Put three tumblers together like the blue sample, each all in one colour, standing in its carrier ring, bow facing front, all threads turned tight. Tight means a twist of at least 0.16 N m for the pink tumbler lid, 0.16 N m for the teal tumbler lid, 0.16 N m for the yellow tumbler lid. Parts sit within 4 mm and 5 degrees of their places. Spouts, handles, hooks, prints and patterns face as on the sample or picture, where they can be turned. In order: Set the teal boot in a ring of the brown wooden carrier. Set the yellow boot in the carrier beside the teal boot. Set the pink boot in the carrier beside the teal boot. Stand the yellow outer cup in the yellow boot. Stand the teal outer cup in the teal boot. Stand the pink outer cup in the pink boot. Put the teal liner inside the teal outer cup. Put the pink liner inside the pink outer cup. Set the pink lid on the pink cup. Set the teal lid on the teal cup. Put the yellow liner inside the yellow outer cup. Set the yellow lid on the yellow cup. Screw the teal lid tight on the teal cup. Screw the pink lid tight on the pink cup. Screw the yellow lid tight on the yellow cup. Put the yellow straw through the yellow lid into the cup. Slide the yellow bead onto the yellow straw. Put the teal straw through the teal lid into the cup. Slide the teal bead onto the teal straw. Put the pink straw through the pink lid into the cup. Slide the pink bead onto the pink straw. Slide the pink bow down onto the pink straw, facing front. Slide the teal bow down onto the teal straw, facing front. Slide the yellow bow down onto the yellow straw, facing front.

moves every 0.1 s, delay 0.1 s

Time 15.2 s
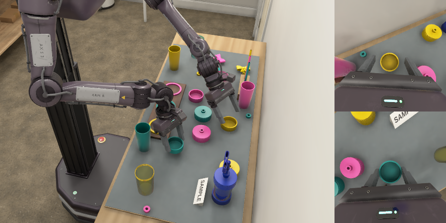C545 R513741449524595478435499424063e414669440 L568741482545576454429500430084e492657570

R493489550501478501500
R493492549501478501500
R493495550501478500500
R493497551501478499500
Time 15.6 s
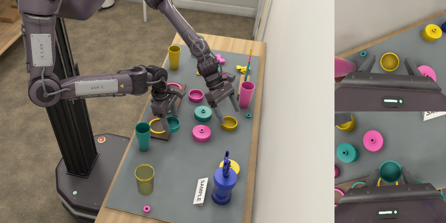C545 R510736470527595488463499407063e414669440 L568741482545576454429500430084e492658570

R493501550500478499500
R493504549500479499500
R494506543501481498500
R494508537501484498500
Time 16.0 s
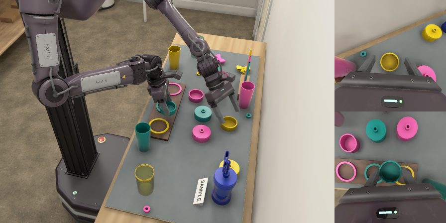C545 R507736492531595498496500400063e419669439 L568741482545576454429500430084e492658570

R495510528500487498500
R497511519500490498500
R498511511500493499500
R498509505500495500500
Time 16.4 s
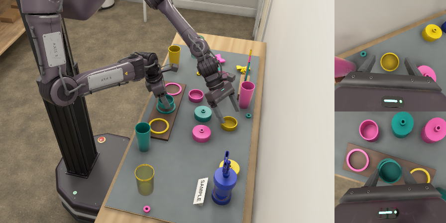C545 R505741504533594505516500401063e425668439 L568741483545576454429500430084e492658570

R498504502500497500500
R499501501
hold
hold
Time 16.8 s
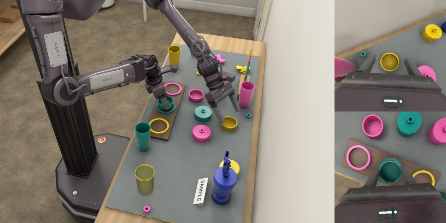C545 R504743506533594507521500402063e426668439 L568741482545576454429500430084e492658570

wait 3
R499501500500500499500 L500508500
R500503501 L500518499500501500469
R500506501 L499520500
R500507501e506499500 L499516500
